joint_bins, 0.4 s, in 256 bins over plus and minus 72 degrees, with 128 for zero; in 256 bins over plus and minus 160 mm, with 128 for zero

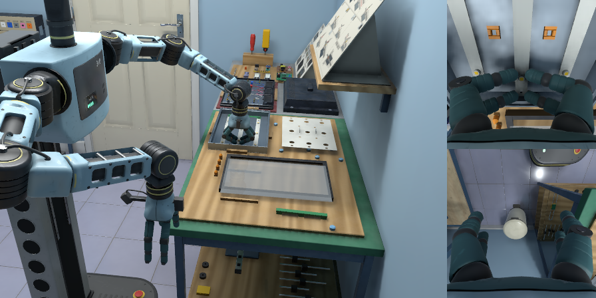R joints 82 77 -98 125 -101 78 139, 373 -290 114, 0 0 -100, 0 100 0, 112, tips 19 -66 131, 19 66 131, -19 66 131, -19 -66 131. L joints 74 59 -100 75 -92 65 16, 503 401 23, 0 0 -100, 100 -2 0, 8, tips 19 12 108, 19 -12 108, -19 -12 108, -19 12 108. Torso joints 733. Base. Camera 592 -1045 777, -9 88 -47, 99 11 2

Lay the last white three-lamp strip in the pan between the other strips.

128 128 128 128 128 128 128 255 128 128 128 128 128 128 128 128 128 128 128 128 126 127 128 126 128 126 127 0 128 128 128 128 128 128 128 128 128 128 128 128 128 128 128 128
